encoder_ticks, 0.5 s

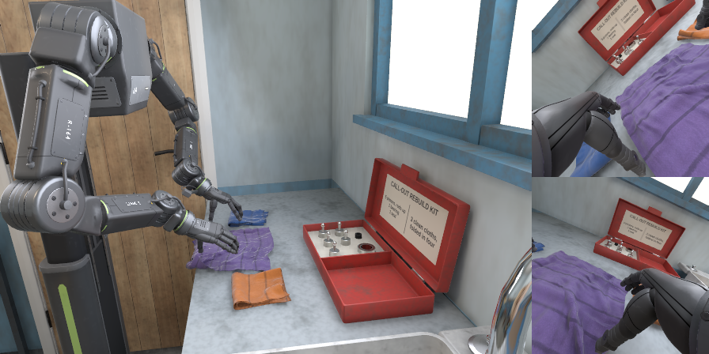R joints -13 30 -59 106 -46 -49 103, 279 -52 64, 18 32 -93, 98 -16 14, 81, tips 13 -11 103, 18 89 104, 4 89 105, -10 90 102, -24 88 86. L joints 25 48 -101 110 -29 -65 107, 294 157 55, 10 -1 -99, -99 7 -10, 81, tips 13 11 103, 18 -88 105, 3 -89 106, -11 -90 103, -23 -85 87. Torso joints 936. Base. Camera 348 -926 514, 8 96 -28, 99 -9 -5
1901,2394,1378,3252,1527,1488,3217,81,13,-11,103,18,89,104,4,89,105,-10,90,102,-24,88,86,2335,2592,899,3297,1720,1313,3268,81,13,11,103,18,-88,105,3,-89,106,-11,-90,103,-23,-85,87,936,0,0,2048

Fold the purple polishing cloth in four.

2074,2323,1343,3186,1777,1332,2905,81,13,-11,103,18,89,104,4,89,105,-10,90,102,-24,88,86,2421,2527,943,3215,1916,1353,3194,81,13,11,103,17,-90,104,3,-89,105,-11,-90,103,-23,-88,86,935,0,0,2048
